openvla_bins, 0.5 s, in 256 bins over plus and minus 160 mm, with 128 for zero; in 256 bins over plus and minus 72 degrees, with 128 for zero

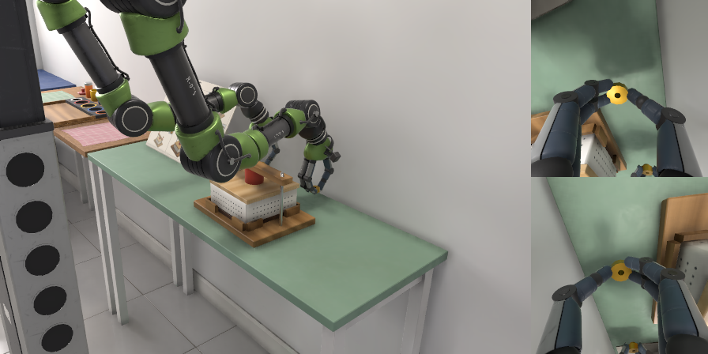R 144 28 1396, -3 93 37, -79 20 -57, 17, tips 0 -18 144, 12 15 145, -12 19 146. L -13 -46 1566, -4 92 38, 95 -8 29, 18, tips 0 17 145, 12 -17 146, -12 -18 146. Base. Camera 631, 1 -92 -39

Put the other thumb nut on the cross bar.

129 103 118 128 128 128 6 128 128 128 128 128 128 128 128 128 129 103 117 128 128 128 6 128 128 128 128 128 128 128 128 128 128 128 128
